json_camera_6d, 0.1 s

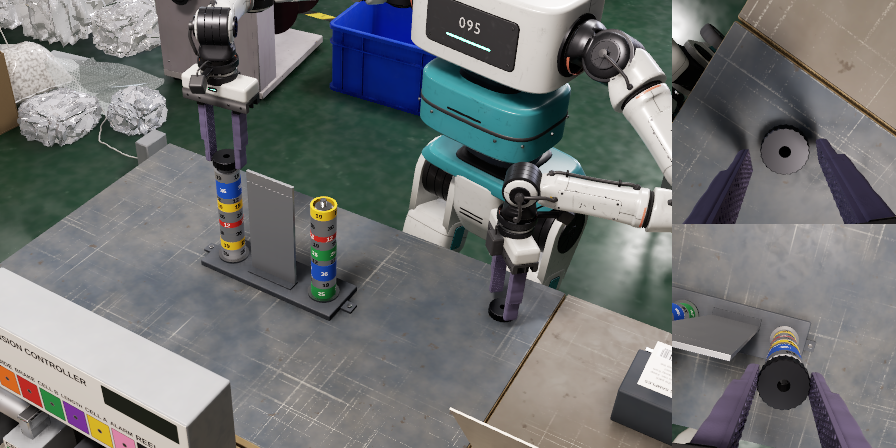R -201 -123 1686, 0 79 61, -90 -27 34, 51. L 308 139 1700, -1 79 61, 20 60 -77, 66. Base. Camera 1187, 1 -79 -62
{"right": {"position": [-0.201, -0.123, 1.686], "rotation": [-0.435, 0.551, -0.712, -0.901, -0.269, 0.341], "gripper": 0.051}, "left": {"position": [0.308, 0.139, 1.700], "rotation": [0.980, -0.113, 0.163, 0.197, 0.604, -0.772], "gripper": 0.066}, "base": [0.000, 0.000, 0.000]}

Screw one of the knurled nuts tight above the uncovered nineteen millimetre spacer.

{"right": {"position": [-0.201, -0.121, 1.688], "rotation": [-0.530, 0.518, -0.671, -0.848, -0.328, 0.417], "gripper": 0.046}, "left": {"position": [0.308, 0.139, 1.701], "rotation": [0.980, -0.112, 0.163, 0.197, 0.604, -0.772], "gripper": 0.066}, "base": [0.000, 0.000, -0.001]}
